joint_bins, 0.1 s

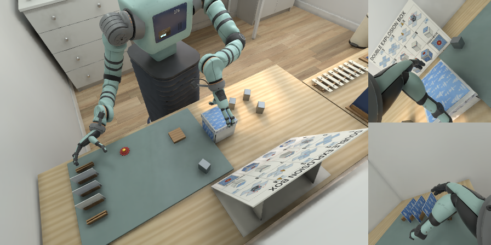R joints -17 12 35 116 -14 -33 136, 335 -600 89, 95 -22 -21, -22 -98 3, 81, tips 12 -17 99, 18 95 101, 3 96 102. L joints 71 7 -51 80 58 -107 93, 537 -102 121, 0 0 -100, -98 18 0, 81, tips 13 29 92, 18 -107 92, 4 -107 93. Torso joints 239. Base. Camera 850 -494 740, -49 34 -80, 63 77 -7

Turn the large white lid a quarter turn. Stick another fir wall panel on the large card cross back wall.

129 134 131 119 130 134 128 255 128 128 128 128 128 128 128 128 128 127 129 128 129 128 129 128 255 128 128 128 128 128 128 128 128 128 129 128 128 128
